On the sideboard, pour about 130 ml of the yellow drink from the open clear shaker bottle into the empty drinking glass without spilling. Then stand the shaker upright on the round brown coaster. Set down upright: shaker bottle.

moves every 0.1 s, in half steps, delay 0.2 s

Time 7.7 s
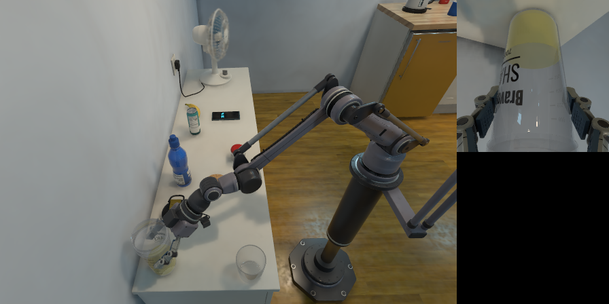C544 R444662328432564465546500411081

R549460511517500505500
R570460517526500504500
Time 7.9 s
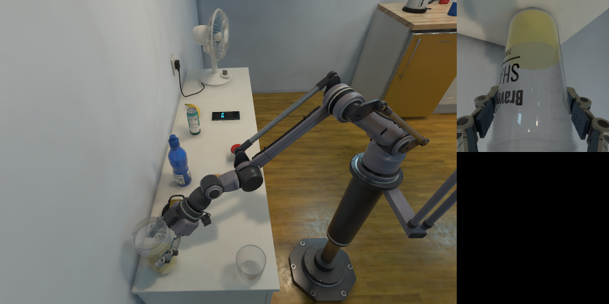C544 R445659328432565466546501411081

R585464522531500504500
R589472526534502506500
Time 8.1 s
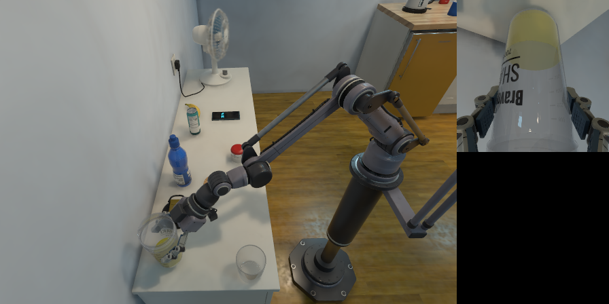C544 R451655330431566471546509412081

R589478526534504506500
R584484523533508508500
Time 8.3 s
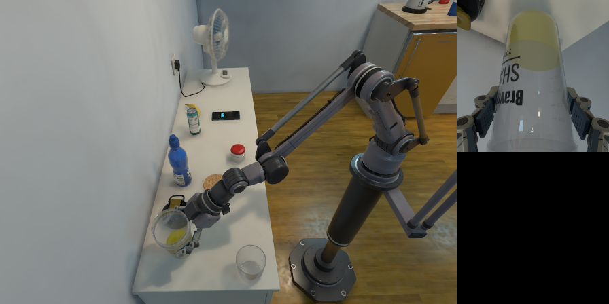C544 R461651332430568479546521413081

R579490522535508509500
R575492521535506509500
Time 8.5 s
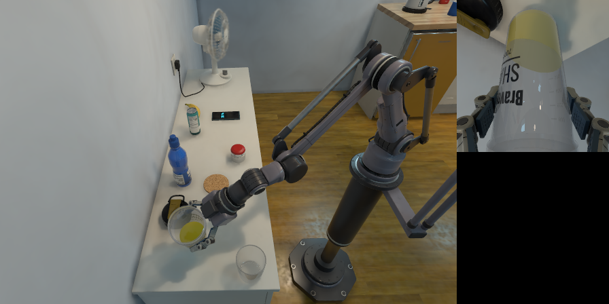C544 R471649335428568489543533416081

R571496522534504506500
R565500520536502505500
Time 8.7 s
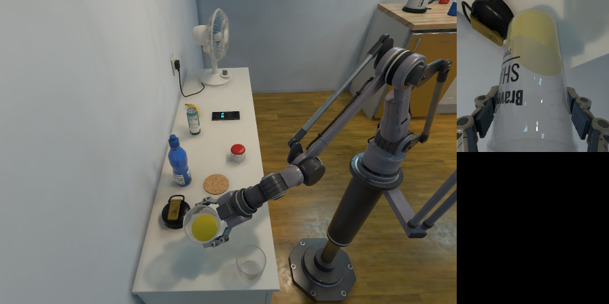C544 R479648337425566500539545420081

R561504519536500505500
R555508516536500505500
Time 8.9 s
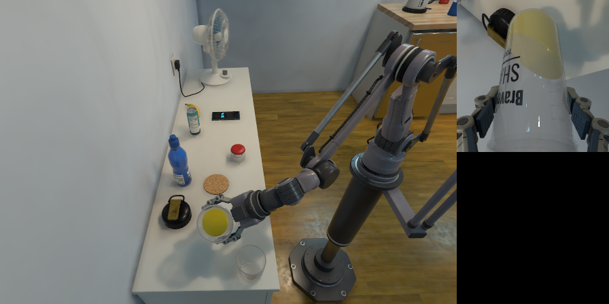C544 R486648340424564509537556426081

R549510514536500505500
R540514512536500505500
